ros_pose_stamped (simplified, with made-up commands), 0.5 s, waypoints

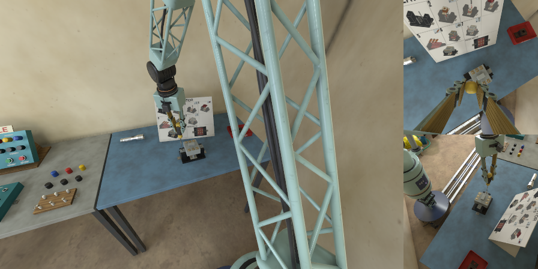R 746 66 240, 16 -15 -98, -61 -79 2, 31. Base. Head -20 38. Camera 61 181 725, 74 -27 -61, -34 -94 0
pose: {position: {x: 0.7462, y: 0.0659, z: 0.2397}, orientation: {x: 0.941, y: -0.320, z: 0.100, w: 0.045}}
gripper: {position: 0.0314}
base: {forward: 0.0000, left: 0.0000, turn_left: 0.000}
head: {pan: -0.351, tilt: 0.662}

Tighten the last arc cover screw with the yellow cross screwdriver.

pose: {position: {x: 0.7497, y: 0.0642, z: 0.2377}, orientation: {x: 0.754, y: -0.648, z: 0.078, w: 0.075}}
gripper: {position: 0.0000}
base: {forward: -0.0001, left: -0.0003, turn_left: 0.000}
